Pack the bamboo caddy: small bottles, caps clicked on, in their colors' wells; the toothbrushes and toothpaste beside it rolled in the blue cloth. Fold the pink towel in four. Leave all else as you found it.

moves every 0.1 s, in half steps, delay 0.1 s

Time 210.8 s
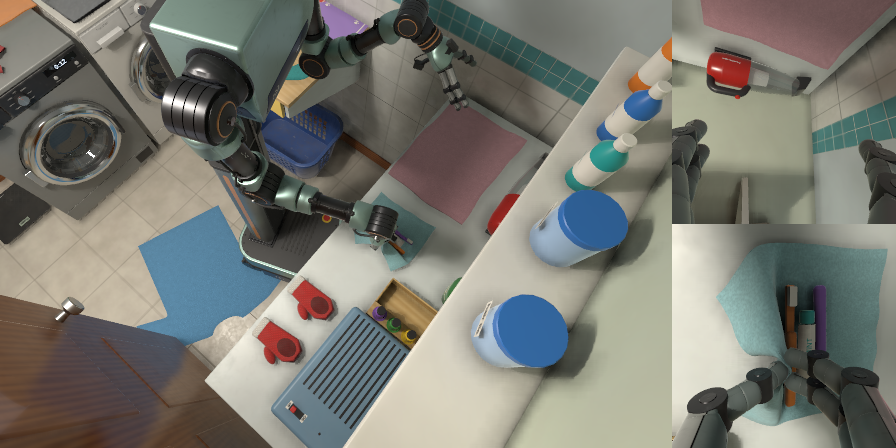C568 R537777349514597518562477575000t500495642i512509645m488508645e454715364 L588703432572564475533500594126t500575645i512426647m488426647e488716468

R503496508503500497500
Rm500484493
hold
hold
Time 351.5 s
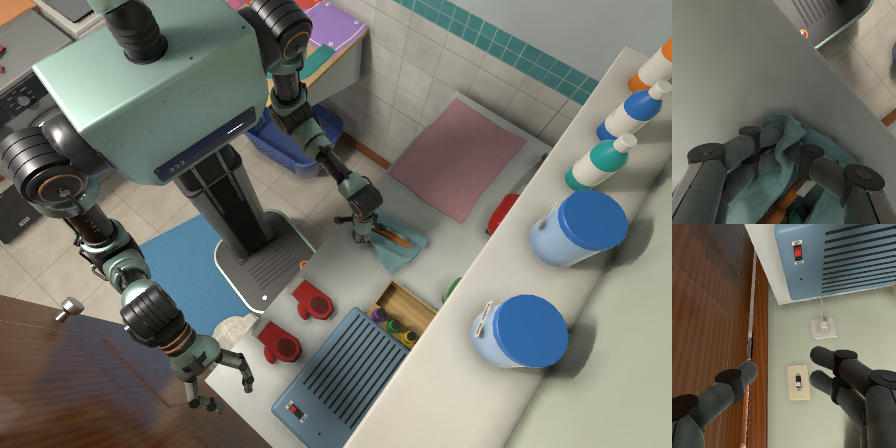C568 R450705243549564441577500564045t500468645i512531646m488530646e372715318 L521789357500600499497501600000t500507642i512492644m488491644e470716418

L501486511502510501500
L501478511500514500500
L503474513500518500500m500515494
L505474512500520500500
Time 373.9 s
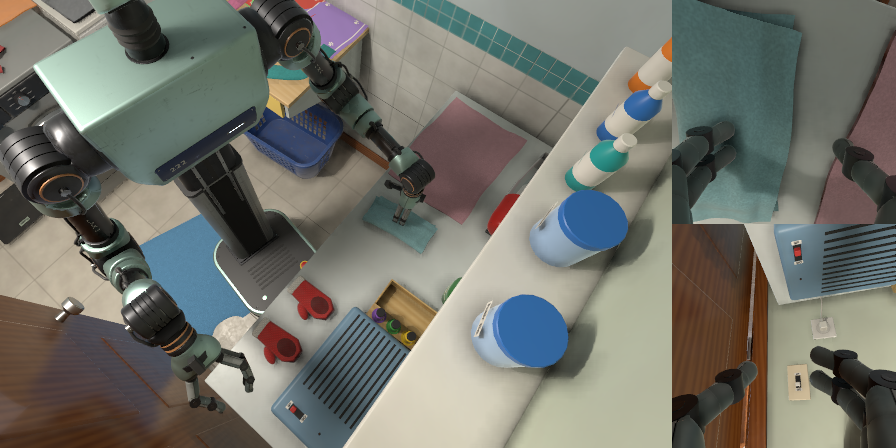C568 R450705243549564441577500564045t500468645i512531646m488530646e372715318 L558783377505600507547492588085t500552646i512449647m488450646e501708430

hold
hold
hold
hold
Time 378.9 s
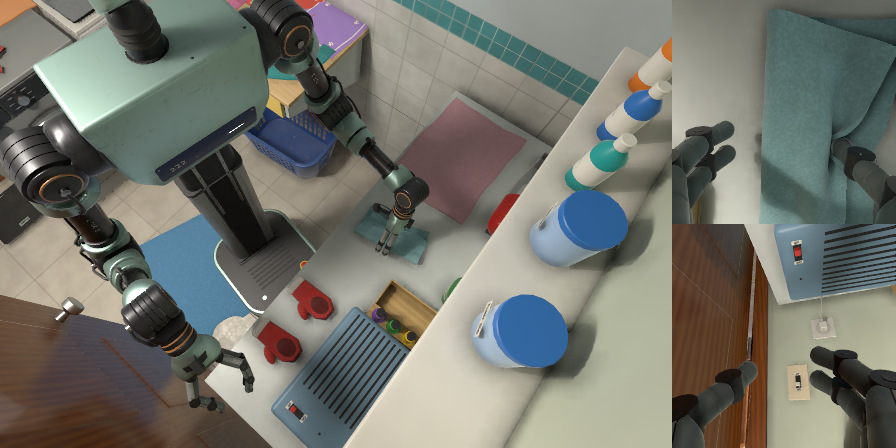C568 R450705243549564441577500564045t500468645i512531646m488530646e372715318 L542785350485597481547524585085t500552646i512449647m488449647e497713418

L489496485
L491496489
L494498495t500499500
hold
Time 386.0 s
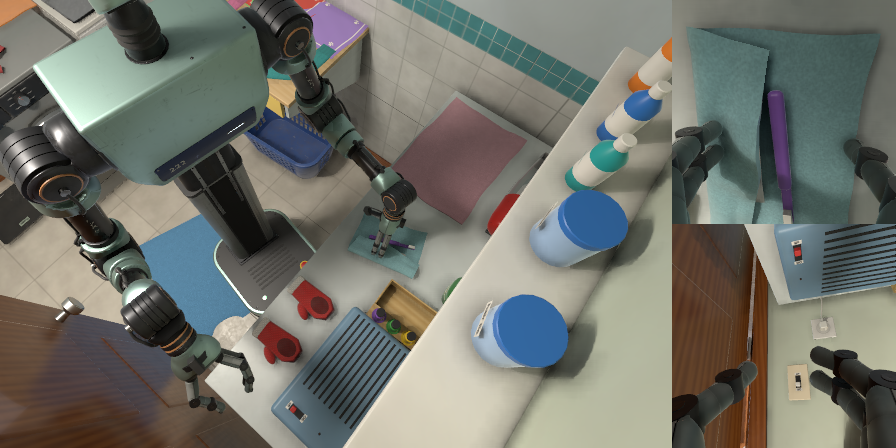C568 R450705243549564441577500564045t500468645i512531646m488530646e372715318 L539786352494599487540514590103t500560646i512439647m488440647e490714419

Lt500484500i500512501m500512501
Lt500491500i500508501m500508501
Lt500499500i500502500m500503500
Lt500503499i500499499m500501499
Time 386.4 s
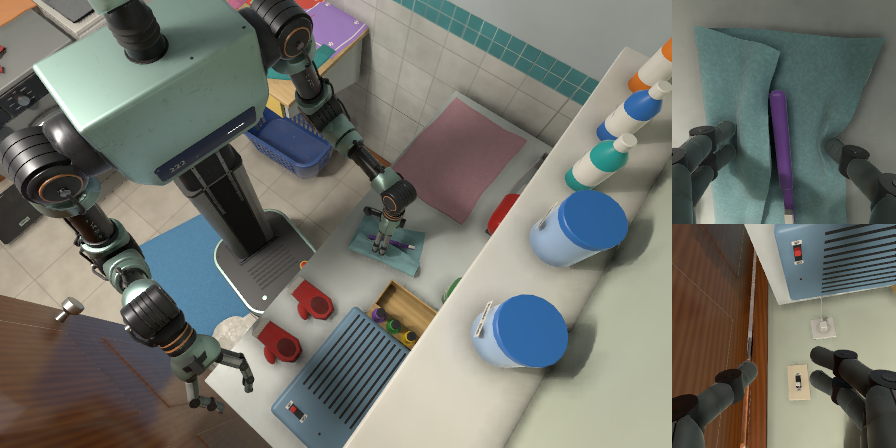C568 R450705243549564441577500564045t500468645i512531646m488530646e372715318 L539786352494599486540515590077t500544646i512450648m488449648e490714419

Lm500500499
Lt500502499m500501499
Li500501499m500502500
Lm500502500
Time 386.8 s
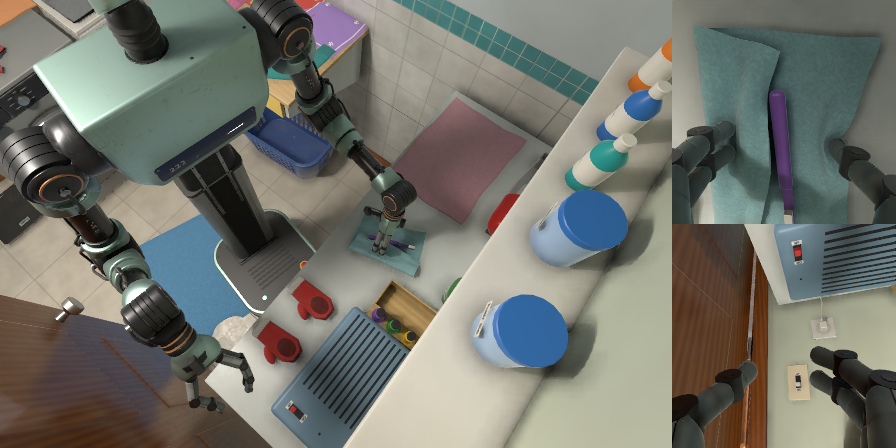C568 R450705243549564441577500564045t500468645i512531646m488530646e372715318 L539786352494599486540515590081t500548646i512449647m488449647e490714419

hold
hold
L499498502t500502500i500499500m500499500
L499494502499500502500t500504500m500501500
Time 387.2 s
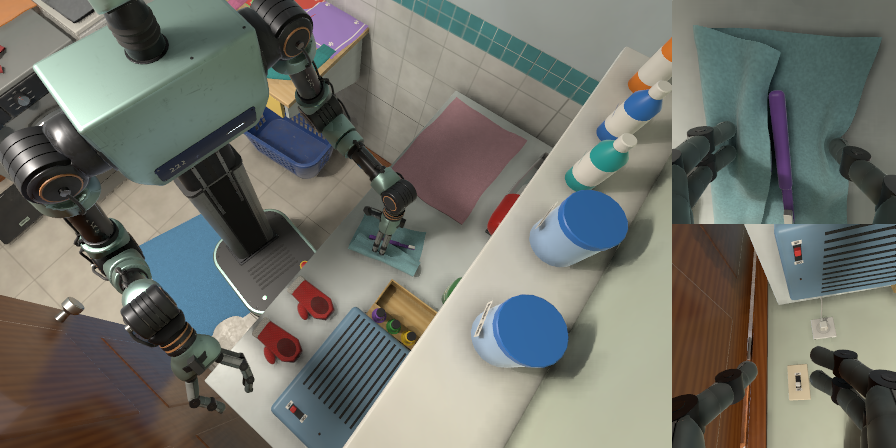C568 R450705243549564441577500564045t500468645i512531646m488530646e372715318 L539786352494599487540515590080t500548646i512450647m488450647e490714419

L500490500496500502500t500510500i500493500m500493500
L500488500496500502500t500508500i500498500m500498500
L499488502495502503500t500506500i500494500m500494500
L499492502493502502500t500501500i500501500m500501500
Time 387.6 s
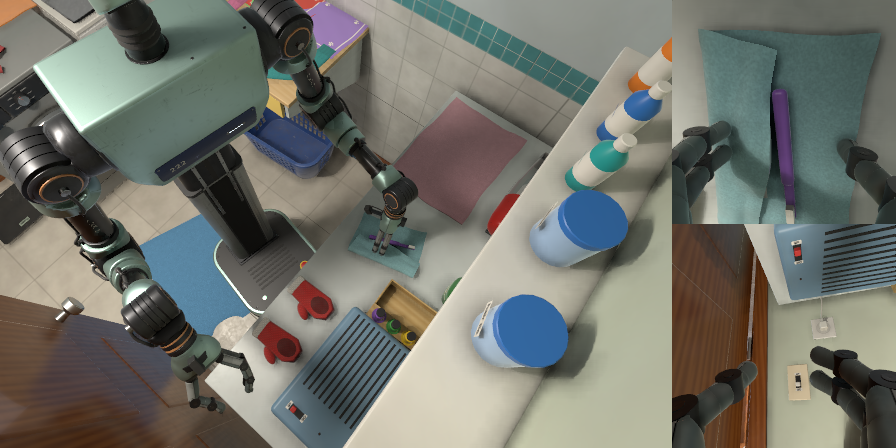C568 R450705243549564441577500564045t500468645i512531646m488530646e372715318 L539785352493598484540517590092t500556646i512447647m488446647e491714420

L500494500i500498500m500498500
L501498496496500502500t500499500i500500499m500500499
L504498493
L502498491497500500500t500498500
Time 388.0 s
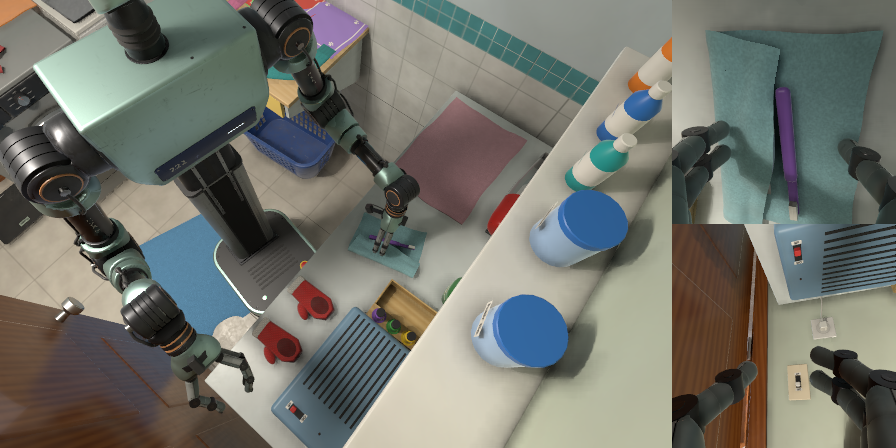C568 R450705243549564441577500564045t500468645i512531646m488530646e372715318 L539784351491598481540521589093t500556646i512446647m488445647e492713422

L502498488497500500500i500501500m500501500
L500500487t500499500
L500500484499500502500t500499500
L498500480
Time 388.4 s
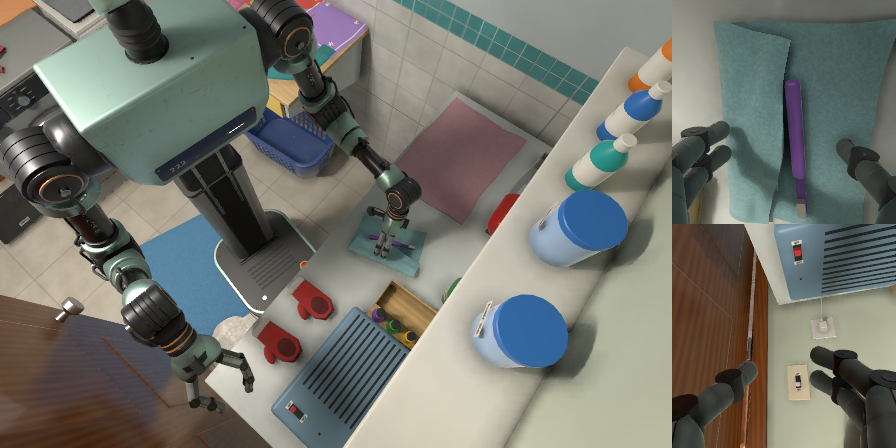C568 R450705243549564441577500564045t500468645i512531646m488530646e372715318 L540784348491597479540523589091t500555646i512446646m488446646e493713420

L495500475497500500500
L490500471
L487500468500500500500
L488498471
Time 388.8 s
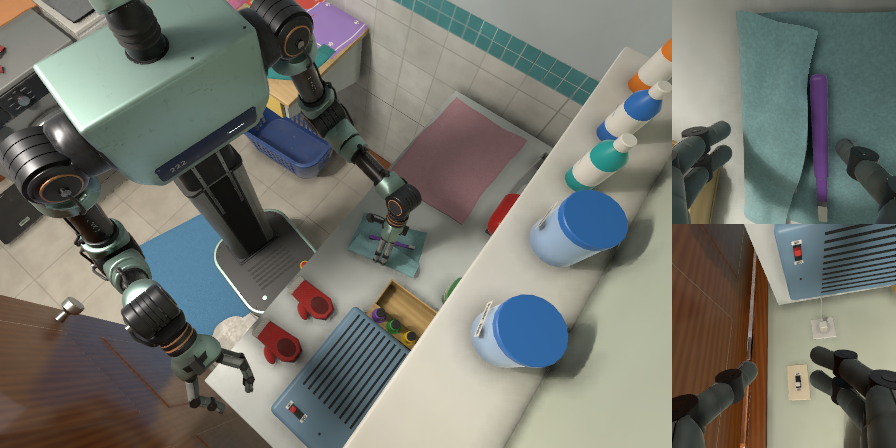C568 R450705243549564441577500564045t500468645i512531646m488530646e372715318 L539784343490597478540524588091t500554646i512446646m488446646e492714415

L487498476
L487498478
L489498483
L493498486
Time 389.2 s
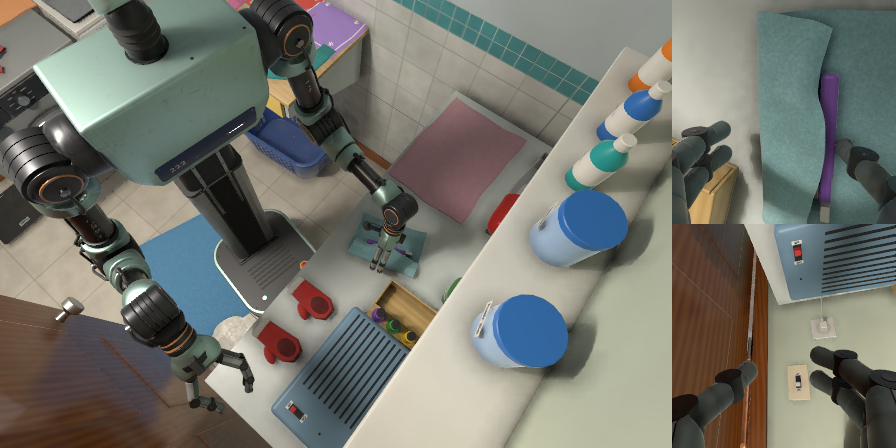C568 R450705243549564441577500564045t500468645i512531646m488530646e372715318 L536784337490597479540523588091t500554646i512446646m488446646e490715409

L496498492
hold
hold
L499498502
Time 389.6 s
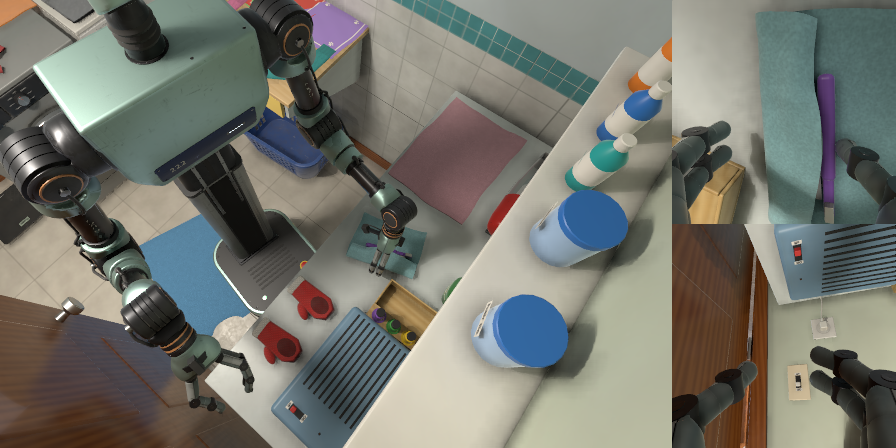C568 R450705243549564441577500564045t500468645i512531646m488530646e372715318 L536784335490597479540524588091t500554646i512446646m488446646e489715407

hold
hold
L500498503
hold
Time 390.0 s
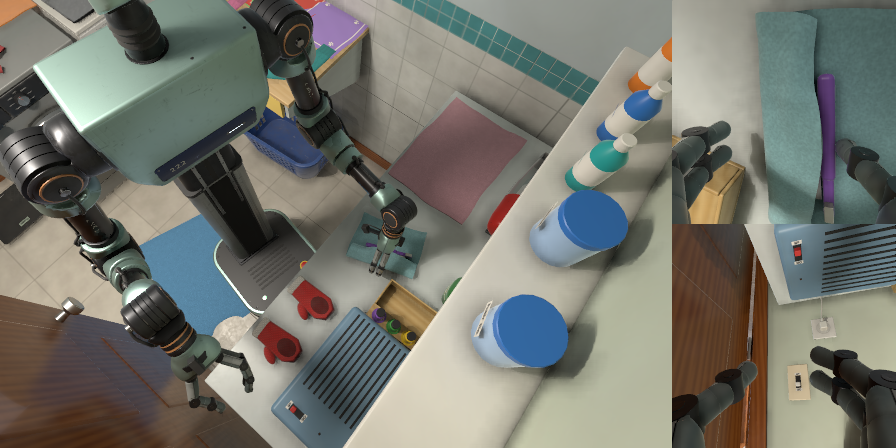C568 R450705243549564441577500564045t500468645i512531646m488530646e372715318 L536784335490597479540524588091t500554646i512446646m488446646e489715407

hold
hold
L500500503i500502500m500502500
L500500503501498498500t500496501i500505501m500505501
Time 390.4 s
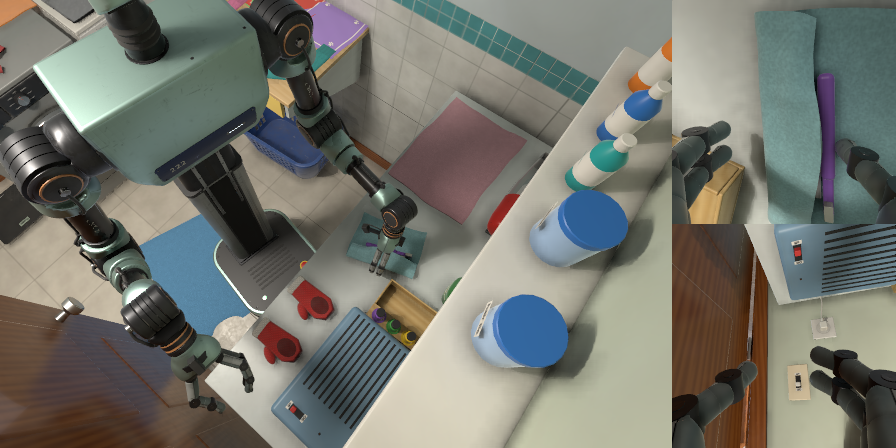C568 R450705243549564441577500564045t500468645i512531646m488530646e372715318 L536784336490597479540524588091t500554646i512446646m488446646e489715407

L502500504504498498500t500496500i500505500m500505500
L500502506504498498500t500497500i500503500m500503500
L500502506504496498500t500499499i500503500m500503500
L502502507504496498500t500498500i500505500m500505500
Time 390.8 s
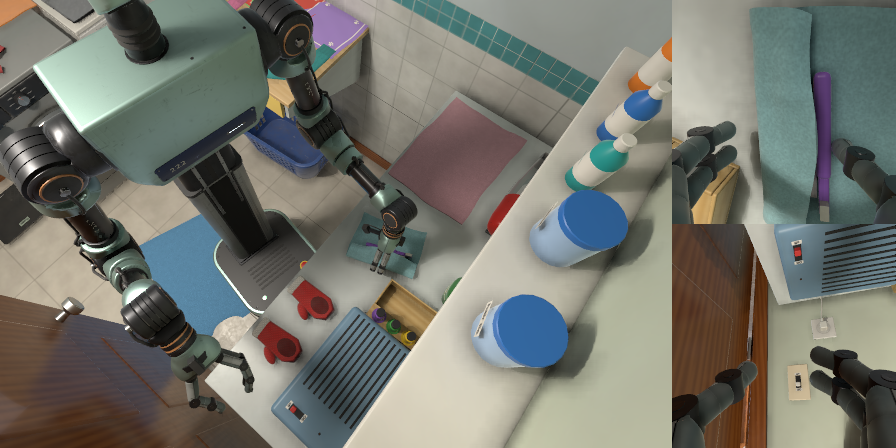C568 R450705243549564441577500564045t500468645i512531646m488530646e372715318 L537785336492598481539521590083t500551646i512451646m488451646e489715407

L502502507504498498500t500498500i500505500m500505500
L502502507504500498500t500493500i500505500m500505500
L500500506504500498500t500496500i500505500m500505500
L500500506t500493500i500505500m500505500
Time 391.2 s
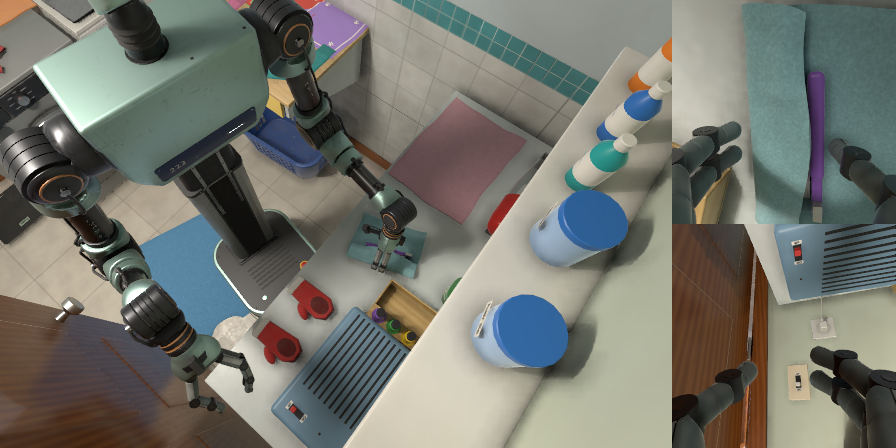C568 R450705243549564441577500564045t500468645i512531646m488530646e372715318 L537786338493598484538518591074t500547646i512456646m488456647e489715406

L500500506501500498500t500493500i500505500m500505500
L501500508t500494500i500505500m500505500
L501500508t500496500i500505500m500505500
L501498508t500495500i500505500m500505500
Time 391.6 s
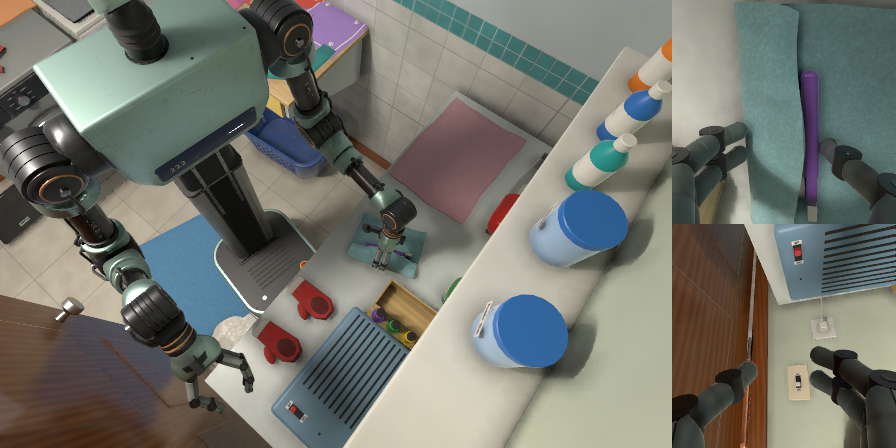C568 R450705243549564441577500564045t500468645i512531646m488530646e372715318 L538786339494599485538516591061t500540646i512461647m488461647e489715406

L501498508497500500500t500495500i500505500m500505500
L502498507496500502500t500495500i500505500m500505500
L504498508496500502500t500495500i500505500m500505500
L502498507496500502500t500495500i500505500m500505500
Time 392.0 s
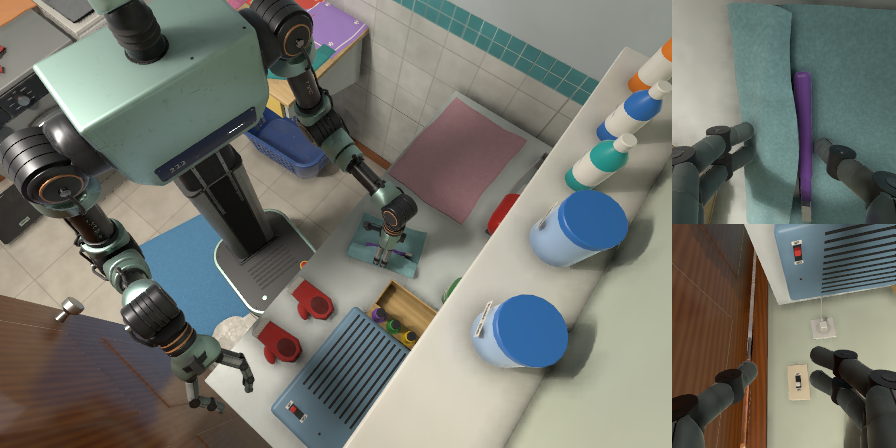C568 R450705243549564441577500564045t500468645i512531646m488530646e372715318 L538786340493598483538518591051t500535646i512467647m488467647e490715408

L501500508496500502500t500495500i500505500m500505500
L501498508496500502500t500498500i500501500m500501500
L500498506496500502500t500494499i500504499m500504499
L499500504t500493498i500505499m500505499
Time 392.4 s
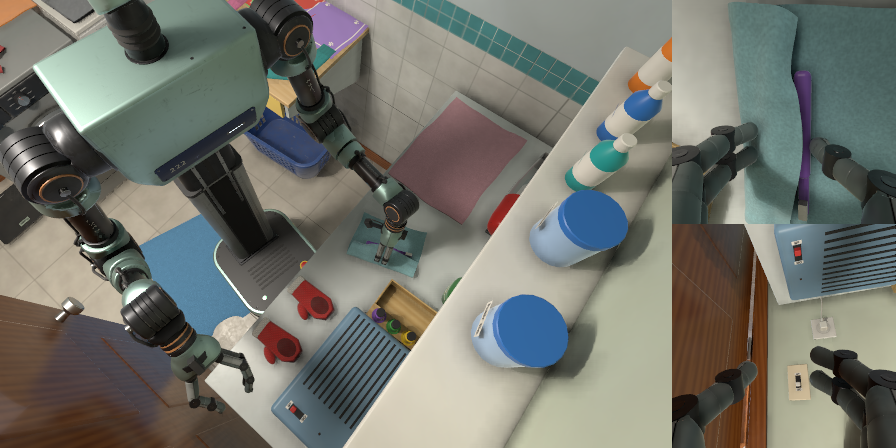C568 R450705243549564441577500564045t500468645i512531646m488530646e372715318 L539786341492598480538521590044t500531646i512469647m488470647e491715411

hold
Li500504500m500504500
Lt500496500i500504500m500504500
hold
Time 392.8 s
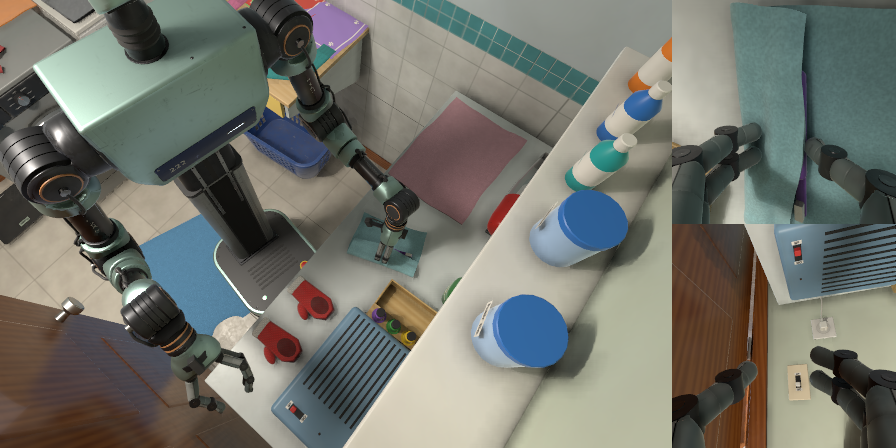C568 R450705243549564441577500564045t500468645i512531646m488530646e372715318 L539786342491597479538522590036t500527644i512473646m488473646e491715412

L500498500
L499496502t500496499i500504499m500504499
L499494502i500503500m500503500
L499490502t500499500i500501500m500501500
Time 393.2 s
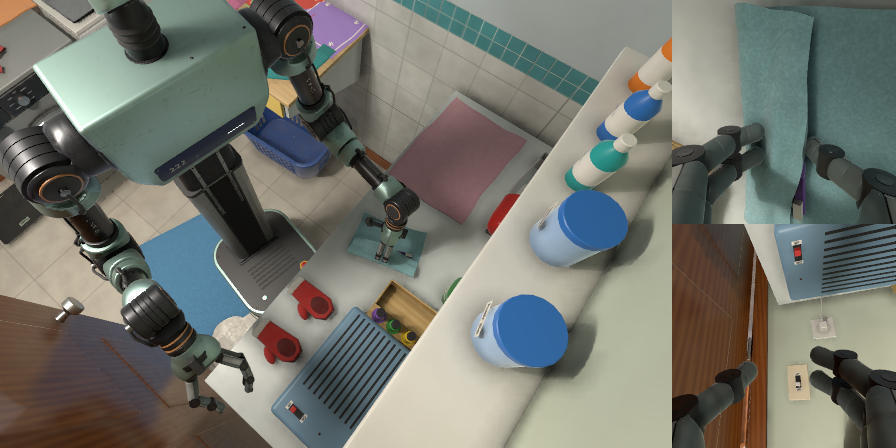C568 R450705243549564441577500564045t500468645i512531646m488530646e372715318 L539786342491597479538522590032t500525645i512476646m488476646e491715412

L502486501t500503501i500497501m500497501
L505484504501498498500t500506501i500495501m500495501
L508484506504498498500
L518484513507500498500
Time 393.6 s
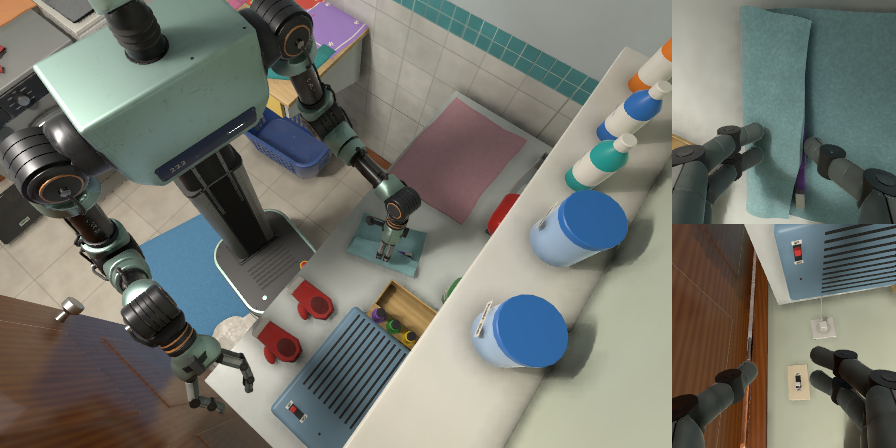C568 R450705243549564441577500564045t500468645i512531646m488530646e372715318 L540783342492598480537521590036t500527645i512474647m488474647e492714413

L531482519509500495500t500501500i500499500m500499500
L542484522509498495500
L544488522511498496500i500501500m500501500
L546494520511498496500t500499500
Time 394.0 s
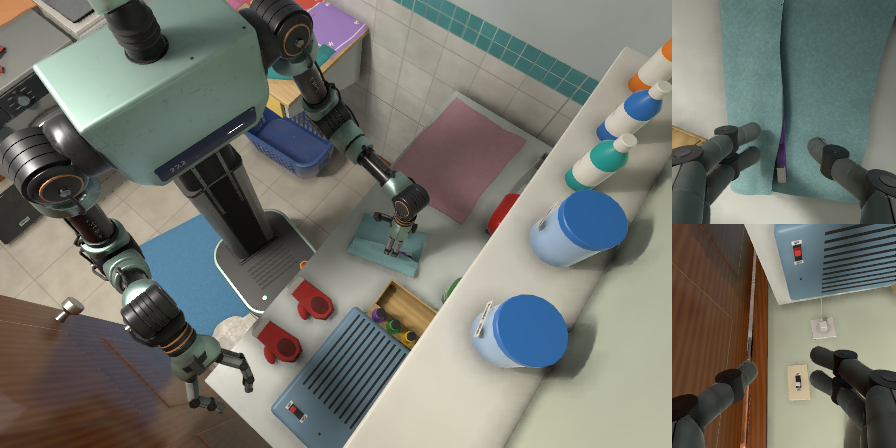C568 R450705243549564441577500564045t500468645i512531646m488530646e372715318 L547780346495599487537514592040t500529645i512472647m488472647e496713413

L544498519511498496500t500499500
L543502518508498496500t500496499i500503499m500503499
L544504516508498496500t500498500i500501500m500501500
L542506515508498496500t500497499i500503499m500503499
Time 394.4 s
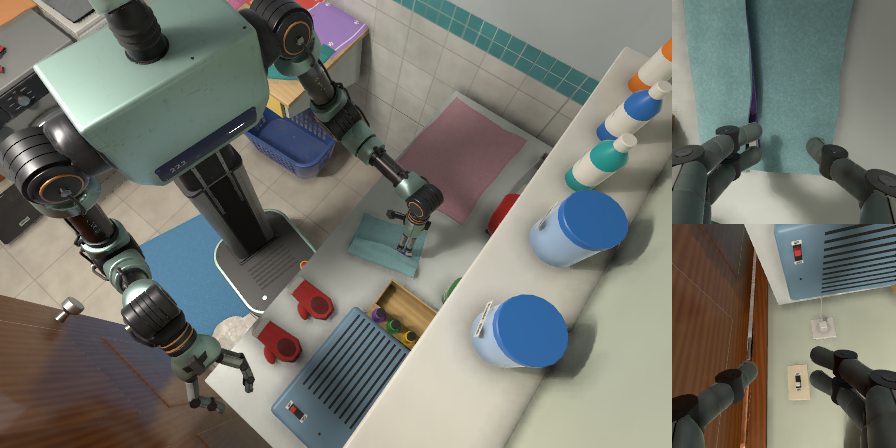C568 R450705243549564441577500564045t500468645i512531646m488530646e372715318 L557780350497600494536507593036t500527645i512474646m488474647e502711410

L538508511508498496500t500500501i500500501m500500501
L528514508505498497500i500500501m500500501
L518516507i500499500m500499500
L507516504501500498500
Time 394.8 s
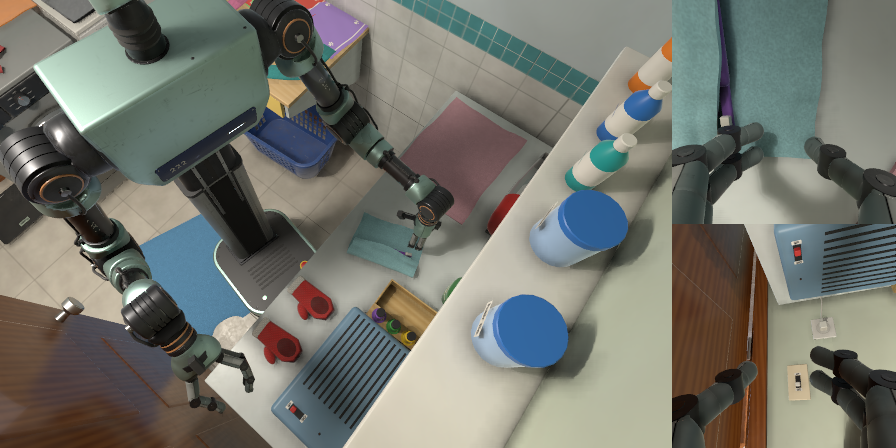C568 R450705243549564441577500564045t500468645i512531646m488530646e372715318 L565783352499600499534501594035t500527646i512474647m488474647e507709406

L503516503
hold
hold
L499498502
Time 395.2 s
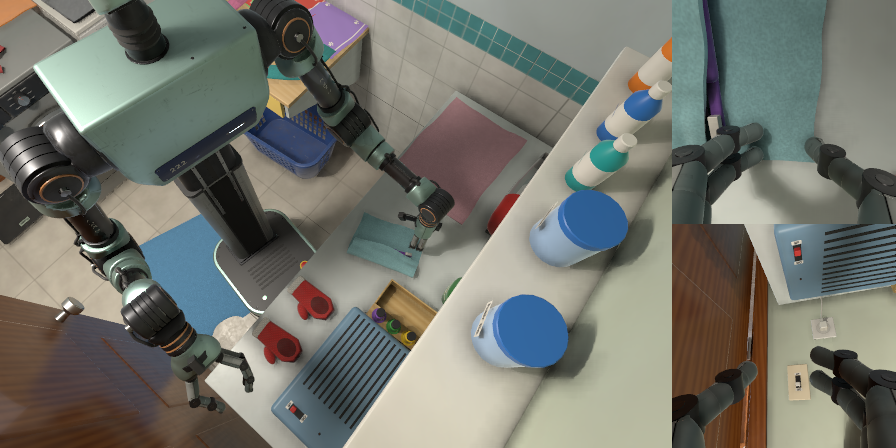C568 R450705243549564441577500564045t500468645i512531646m488530646e372715318 L566786352500600499535501594035t500527646i512474646m488474646e508709405

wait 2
L499502502
L500504500
L498506499
L497508500
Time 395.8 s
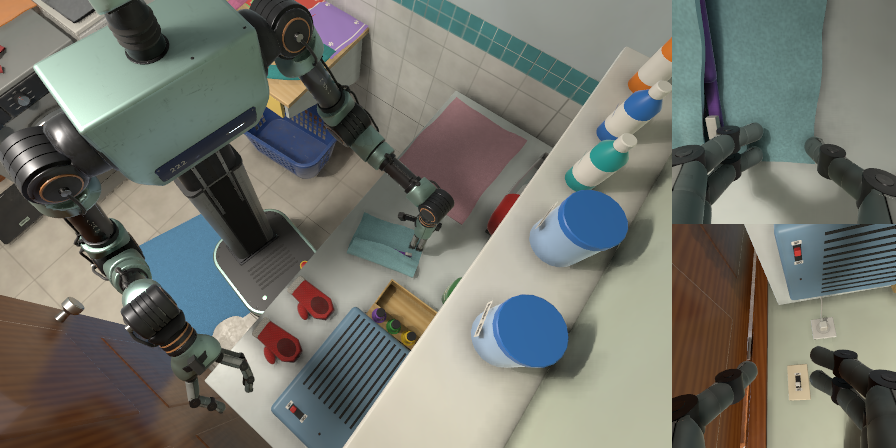C568 R450705243549564441577500564045t500468645i512531646m488530646e372715318 L566787352500600499535501594035t500527646i512474646m488474646e508709404

L499508502
L499506502
hold
L499498502
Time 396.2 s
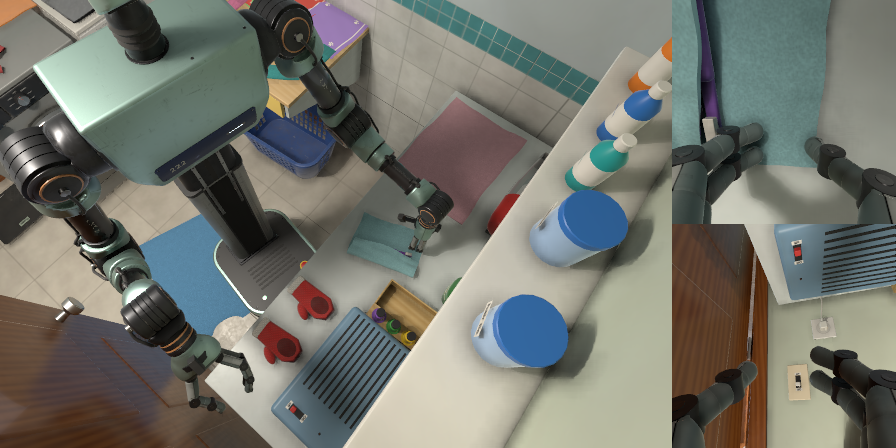C568 R450705243549564441577500564045t500468645i512531646m488530646e372715318 L566788352500600499535501594035t500527646i512474646m488474646e508709403

hold
Li500500501
Lt500500499
hold
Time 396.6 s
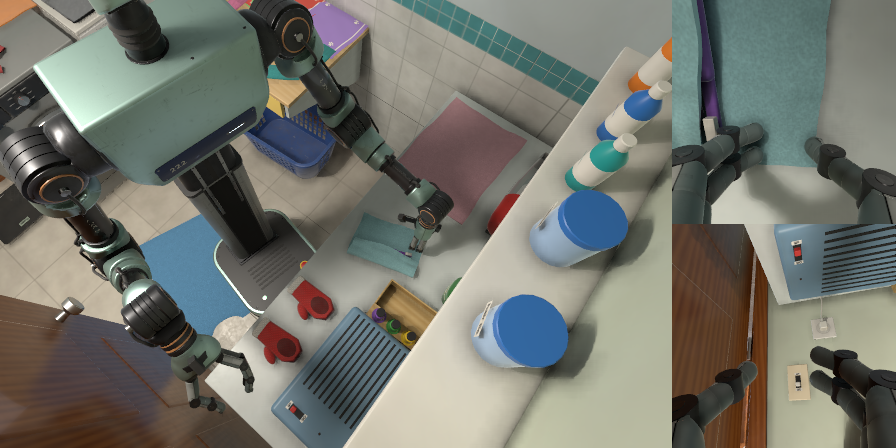C568 R450705243549564441577500564045t500468645i512531646m488530646e372715318 L566788352500600499535501594035t500527645i512474647m488474646e508709403

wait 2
L497502503
Lt500499500i500502499m500501500
L497502500t500491498i500508498m500507499
L497504497t500483495i500515496m500513497
Lt500476491i500520494m500519494
L497502497t500480492i500518494m500517494
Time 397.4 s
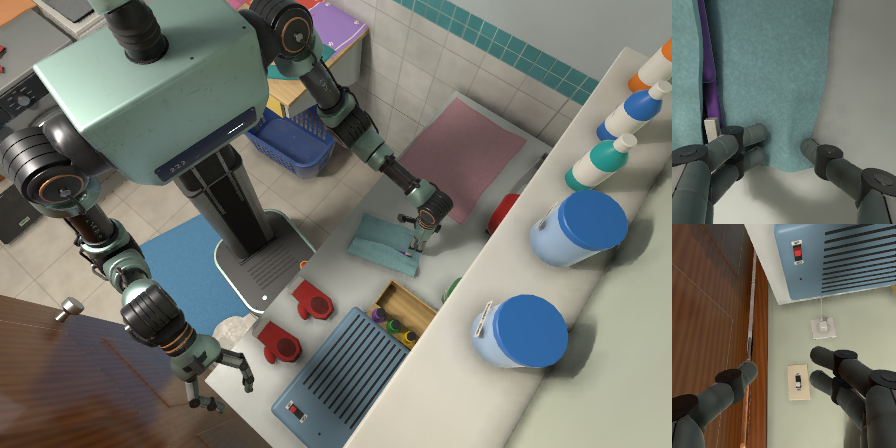C568 R450705243549564441577500564045t500468645i512531646m488530646e372715318 L566789352500600499535501594023t500520643i512480645m488479645e508709403

Lt500488495i500513496m500512496
L498500496t500495499i500507499m500507499
L498500496t500498501i500504500m500504500
L495502496t500496500i500505499m500505500
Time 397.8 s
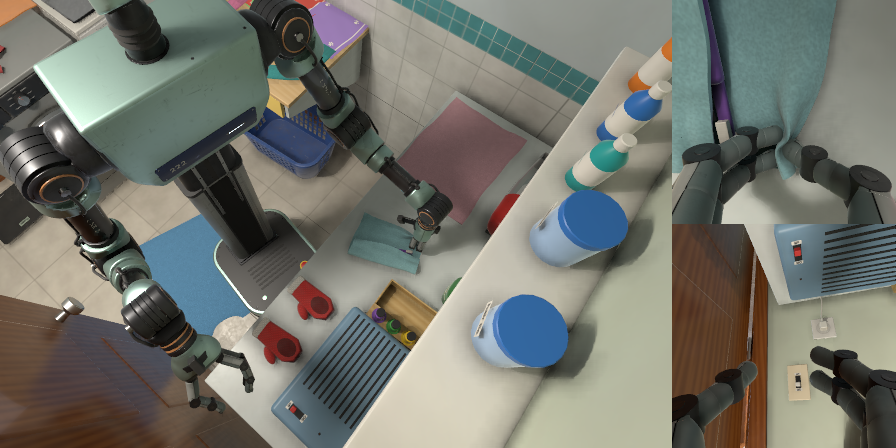C568 R450705243549564441577500564045t500468645i512531646m488530646e372715318 L565789351500600499535501594000t500508639i512491643m488490643e508709402

L495504496i500505499
L495504496t500492497i500508498m500508498
L495504496500500500500t500492497m500507498
L497504495t500486494i500511496m500511496
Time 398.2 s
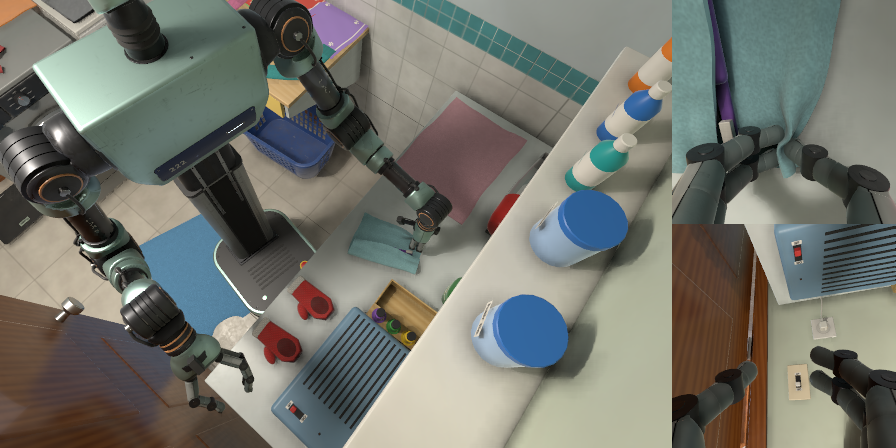C568 R450705243549564441577500564045t500468645i512531646m488530646e372715318 L565789350500600499535501594000t500509641i512492644m488491644e508709402

L497504495i500512495m500511495
L495504496t500484493m500512495
L495504496t500484492i500513494m500513494
L495504496
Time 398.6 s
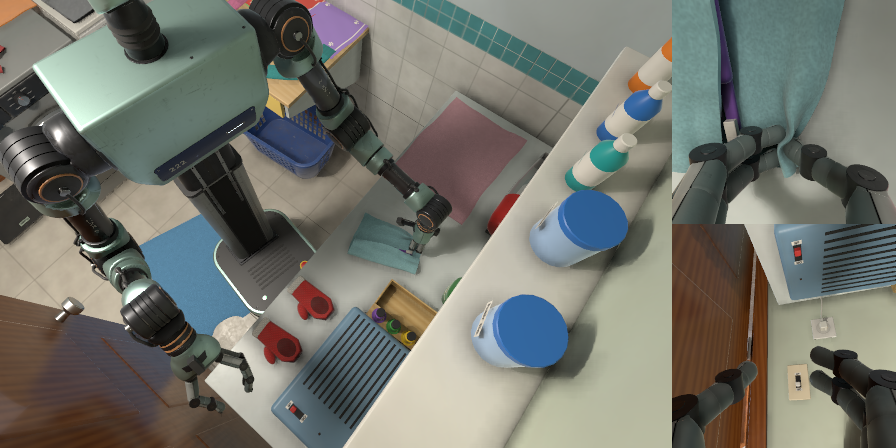C568 R450705243549564441577500564045t500468645i512531646m488530646e372715318 L565789349500600499535500594000t500508642i512493644m488492644e508709401

Lt500484492
L496504499
L496504499
hold
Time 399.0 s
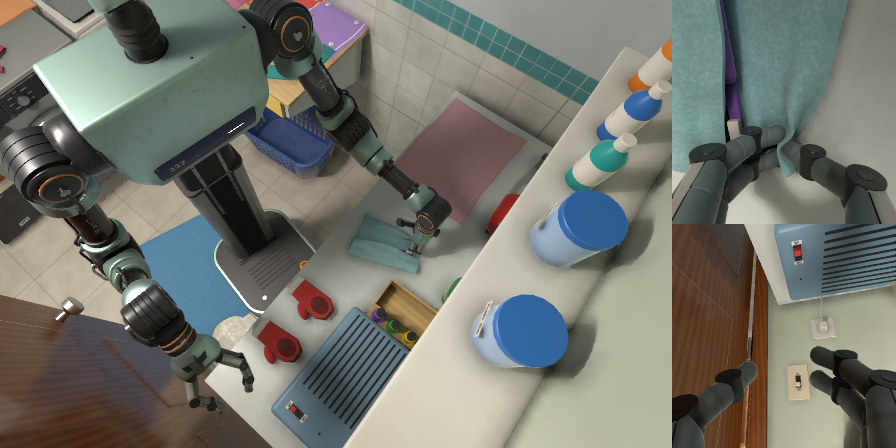C568 R450705243549564441577500564045t500468645i512531646m488530646e372715318 L565789349500600499535500594000t500508642i512493644m488491644e508709400

Li500514494
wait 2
L494494498m500514494
L491486495
L491480492502498501500t500483491
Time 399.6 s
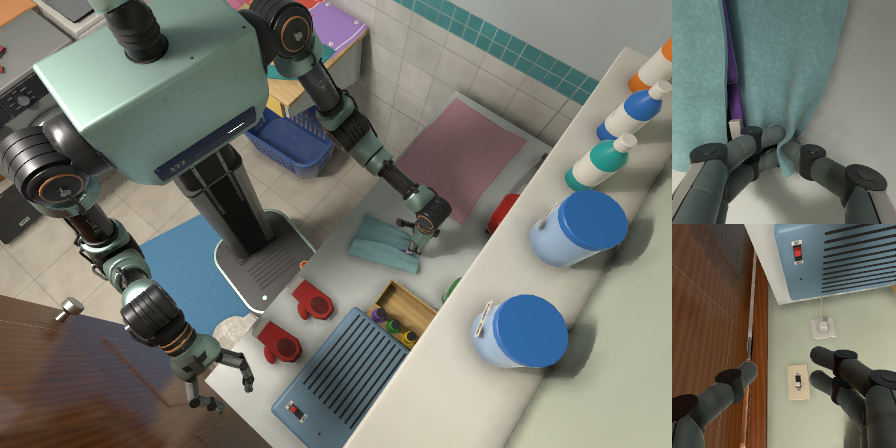C568 R450705243549564441577500564045t500468645i512531646m488530646e372715318 L564789348500600499535501594000t500508642i512493645m488491644e507709400

L490474487
L488474480500496500500i500515493
L487480478
L485484474500496500500
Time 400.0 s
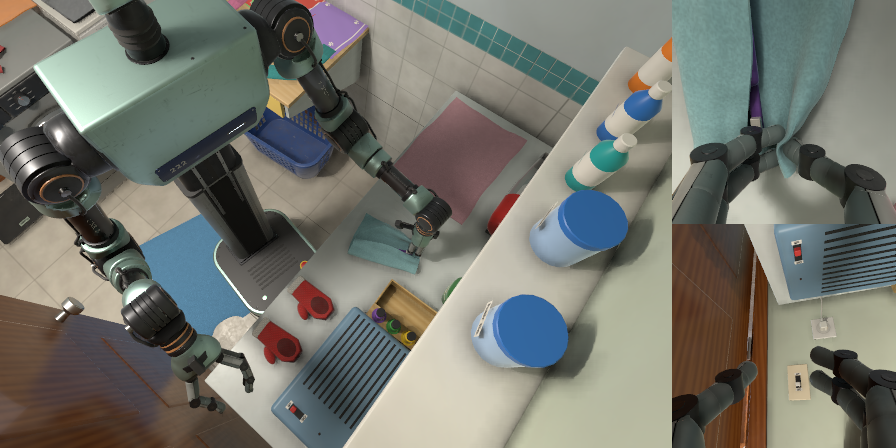C568 R450705243549564441577500564045t500468645i512531646m488530646e372715318 L562784345500600500533500594000t500508642i512493645m488491645e506710399

L486488470500494500500
L484494469500492500500
L485498472501492498500
L483498473500494500500m500515493
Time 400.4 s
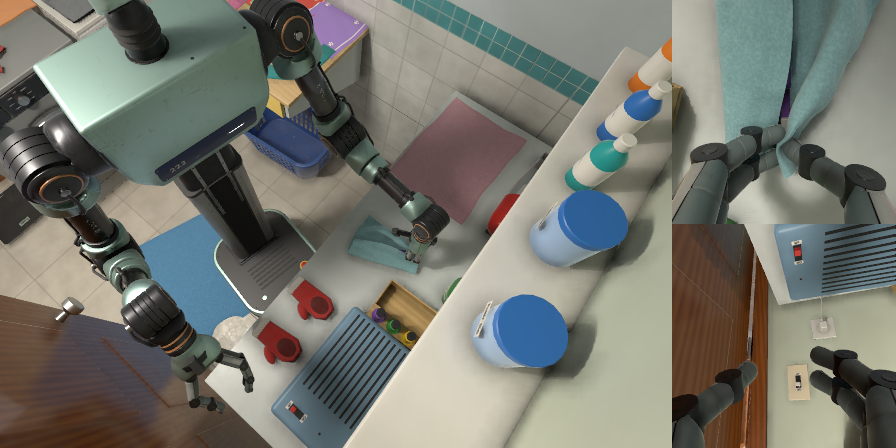C568 R450705243549564441577500564045t500468645i512531646m488530646e372715318 L560782339500600500529500596000t500508642i512493645m488491645e504710395

L485498477500494500500
L487500484500494500500
L492502488
hold
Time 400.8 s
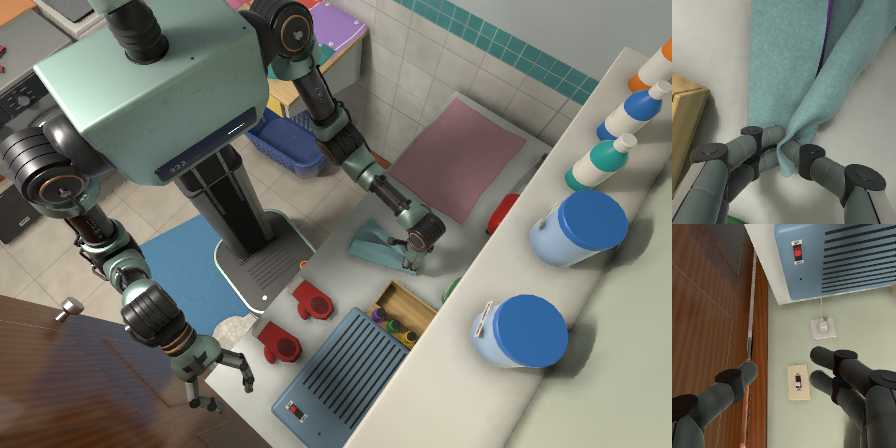C568 R450705243549564441577500564045t500468645i512531646m488530646e372715318 L557782334500600500524500597000t500508642i512493645m488491645e503709390

L498498499
hold
hold
L497502497
L495506493t500483491i500514493
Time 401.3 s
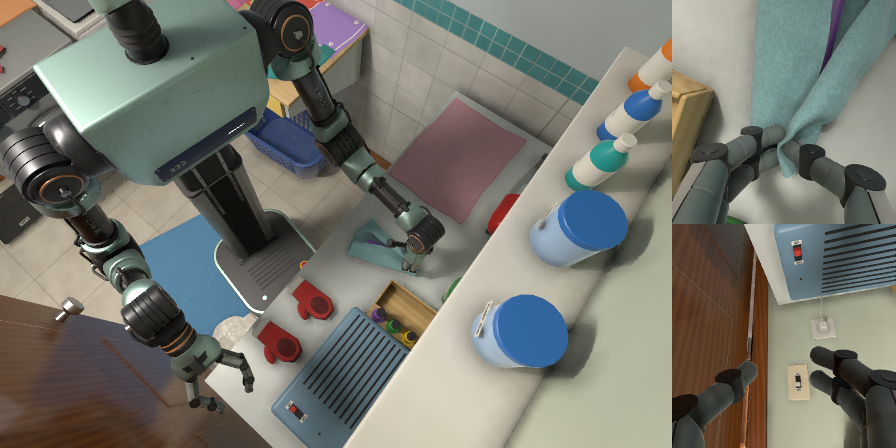C568 R450705243549564441577500564045t500468645i512531646m488530646e372715318 L556783333500600500524500597000t500508642i512493645m488491645e502709390

L495504491t500489495i500508496m500509496
L496500489t500501501i500498500m500499500
L496498489t500516503i500484502m500486502
L495498491t500511503i500490502m500492502
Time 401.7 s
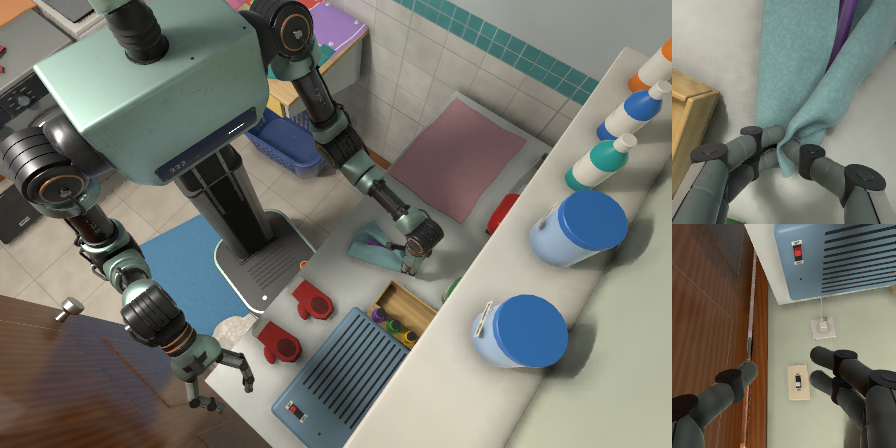C568 R450705243549564441577500564045t500468645i512531646m488530646e372715318 L556784331500600500524500597000t500508642i512493645m488491645e502709387

L495496493t500519502i500484501m500485501
L498494496t500510501i500491500m500492500
L498494499t500506500i500494500m500494500
hold
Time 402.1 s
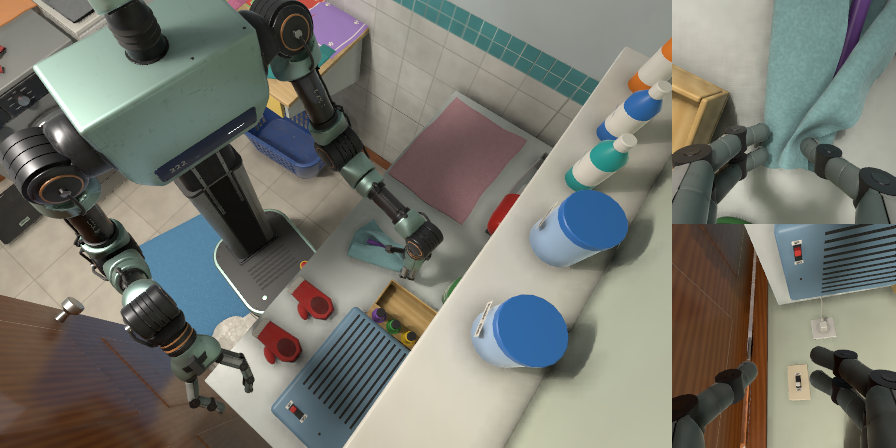C568 R450705243549564441577500564045t500468645i512531646m488530646e372715318 L555783329500600500524500597030t500525645i512478646m488477646e502708386

Lt500499500
hold
L497496503
L498476506500502500500
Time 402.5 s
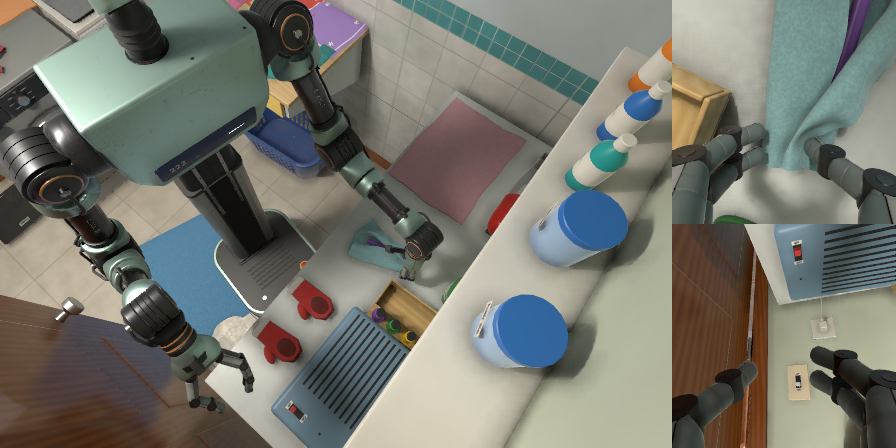C568 R450705243549564441577500564045t500468645i512531646m488530646e372715318 L555783329500600500524500597033t500526645i512476647m488476646e502708386

L497456510498504499500
L490458521498508499500
L479470534500514500500
L464482556500518500500
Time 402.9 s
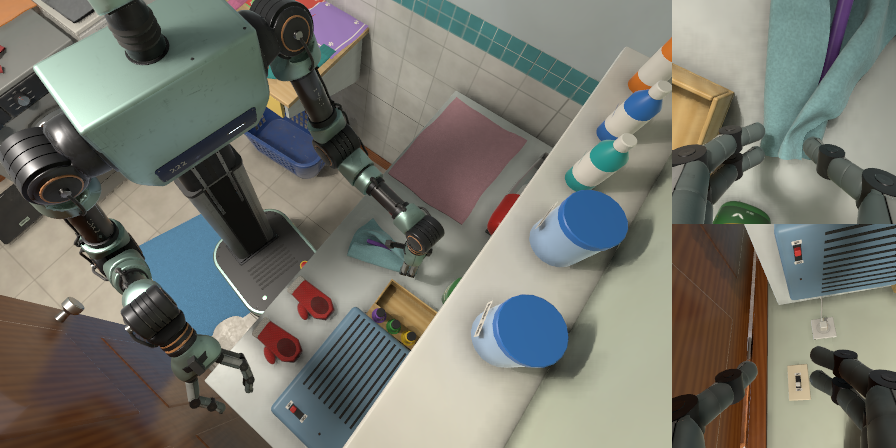C568 R450705243549564441577500564045t500468645i512531646m488530646e372715318 L554776331500600500527500596033t500525645i512476647m488476647e500710390

L451490574500520500500
L443494580502520501500
L443498580502520501500
L443510575500520500500
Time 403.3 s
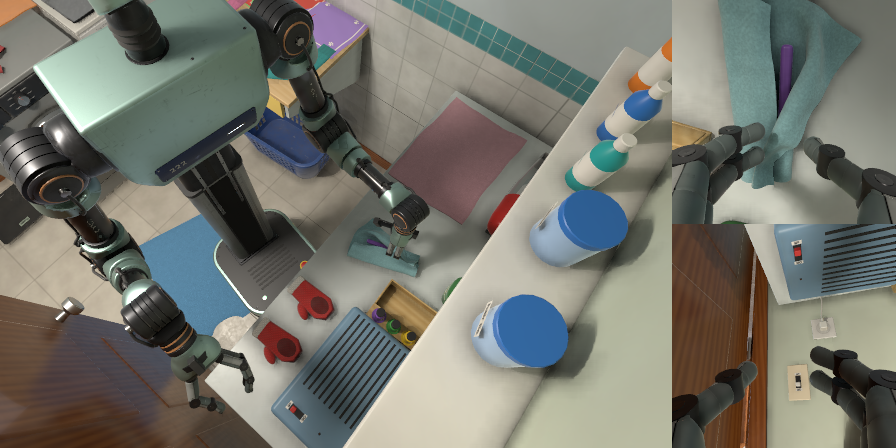C568 R450705243549564441577500564045t500468645i512531646m488530646e372715318 L545774345500600500540500591033t500525645i512476647m488476647e493714405

L444522570500520500500
L454530555500518500500
L465534539502514501500
L479536522502508501500
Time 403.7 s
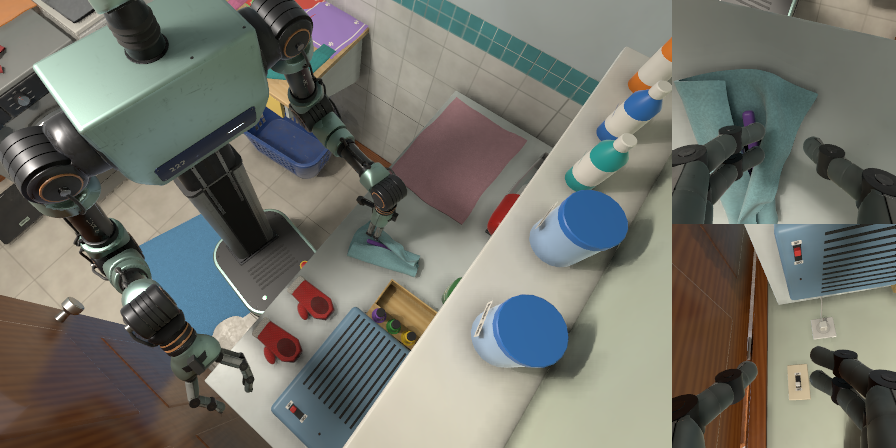C568 R450705243549564441577500564045t500468645i512531646m488530646e372715318 L534778359501600500553500585033t500525645i512476647m488476647e483715421

L489532509
L493520505
L496504502498500499500
hold
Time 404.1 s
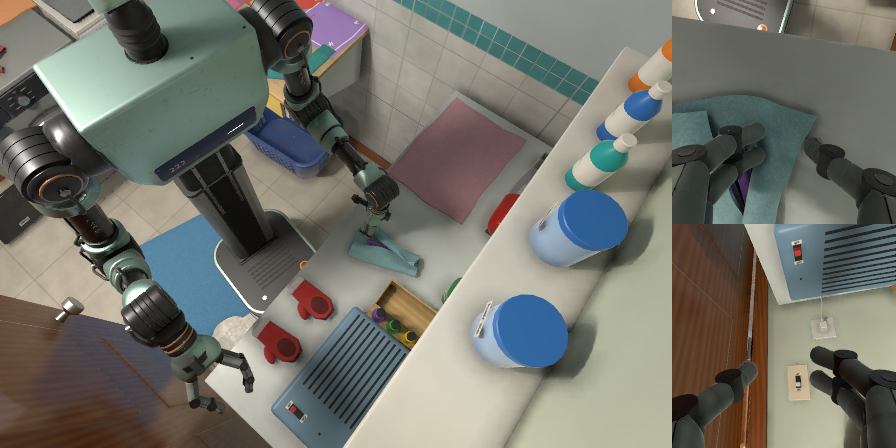C568 R450705242549564441577500564045t500468645i512531646m488530646e372715318 L531784362500600500556500583033t500525645i512476647m488476647e481715423

hold
L497502500500506500500
L494506500500510500500
L494508500500512500500
